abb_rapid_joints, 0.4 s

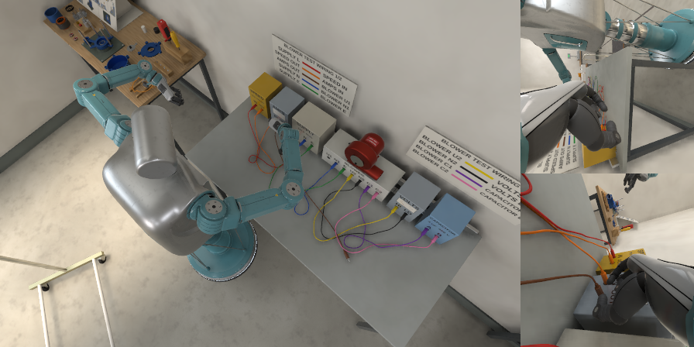R joints 68 26 -77 74 90 -32 -67, 600 -34 69, 51 15 -85, -4 99 15, 14, tips 18 26 107, 18 67 108, 7 44 69. L joints 47 95 -63 96 149 -64 -152, 380 424 139, 58 -27 -77, 42 91 0, 13, tips 17 -27 107, 17 -67 108, 6 -44 74. Torso joints 352. Base. Camera 22 -631 1358, 23 35 -91, 68 -72 -11
T_ROB_R: MoveAbsJ [68.4,26.3,-77.4,74.4,89.5,-32.4,-67.3], vmax, fine, tool0;
T_ROB_R: g_MoveTo 13.7;
T_ROB_R: Set_thumb [18.4,26.4,107.2];
T_ROB_R: Set_index [18.3,66.8,107.5];
T_ROB_R: Set_middle [6.5,43.5,68.9];
T_ROB_L: MoveAbsJ [47.0,95.2,-63.2,95.8,149.0,-64.1,-152.2], vmax, fine, tool0;
T_ROB_L: g_MoveTo 13.0;
T_ROB_L: Set_thumb [17.3,-27.2,106.6];
T_ROB_L: Set_index [17.2,-66.7,107.9];
T_ROB_L: Set_middle [6.4,-43.7,74.3];
Set_torso [351.7];
Set_base [0.0,0.0,0.0];

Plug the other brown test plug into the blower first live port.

T_ROB_R: MoveAbsJ [66.3,44.9,-78.0,98.1,65.7,-30.5,-36.3], vmax, fine, tool0;
T_ROB_R: g_MoveTo 12.9;
T_ROB_R: Set_thumb [17.8,27.3,106.0];
T_ROB_R: Set_index [17.4,67.0,107.5];
T_ROB_R: Set_middle [6.5,43.2,74.4];
T_ROB_L: g_MoveTo 13.2;
T_ROB_L: Set_thumb [17.2,-27.1,106.6];
T_ROB_L: Set_index [17.1,-66.5,107.9];
T_ROB_L: Set_middle [6.4,-43.8,74.4];
